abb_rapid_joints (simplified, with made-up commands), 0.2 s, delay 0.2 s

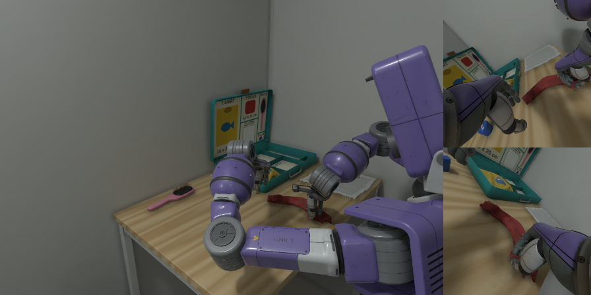R joints 142 10 -105 114 75 -104 141, 474 -3 19, 2 -2 -100, 76 -65 3, 9, tips 16 39 122, 21 61 124, 4 64 124, -13 62 122. L joints 110 51 -51 100 92 -71 -11, 583 142 123, 10 -14 -98, -57 81 -17, 39, tips 15 -20 124, 21 -74 125, 4 -74 125, -13 -75 122. Torso joints 246. Base. Camera -159 661 581, 85 -42 -33, -45 -89 -2
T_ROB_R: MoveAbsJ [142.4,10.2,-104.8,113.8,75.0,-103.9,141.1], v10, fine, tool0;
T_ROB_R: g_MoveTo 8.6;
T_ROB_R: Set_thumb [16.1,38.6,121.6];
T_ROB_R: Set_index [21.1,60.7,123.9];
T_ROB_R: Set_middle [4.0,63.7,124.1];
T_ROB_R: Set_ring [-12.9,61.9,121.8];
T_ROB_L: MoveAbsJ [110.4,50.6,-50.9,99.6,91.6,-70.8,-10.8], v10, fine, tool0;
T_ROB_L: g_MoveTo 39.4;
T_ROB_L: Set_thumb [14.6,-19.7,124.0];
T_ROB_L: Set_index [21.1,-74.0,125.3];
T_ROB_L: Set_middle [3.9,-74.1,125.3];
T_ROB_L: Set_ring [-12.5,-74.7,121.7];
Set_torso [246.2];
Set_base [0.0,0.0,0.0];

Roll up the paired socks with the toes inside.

T_ROB_R: MoveAbsJ [142.4,10.4,-104.9,113.6,74.8,-103.7,140.7], v10, fine, tool0;
T_ROB_R: g_MoveTo 0.9;
T_ROB_R: Set_thumb [16.3,42.5,120.0];
T_ROB_R: Set_index [21.1,57.2,123.0];
T_ROB_R: Set_middle [4.0,60.7,124.1];
T_ROB_R: Set_ring [-12.9,58.9,121.8];
T_ROB_L: g_MoveTo 39.5;
T_ROB_L: Set_thumb [14.7,-20.1,124.0];
T_ROB_L: Set_index [21.0,-73.3,125.3];
T_ROB_L: Set_middle [4.0,-74.2,125.3];
T_ROB_L: Set_ring [-12.5,-74.8,121.6];
Set_base [0.1,0.0,0.0];
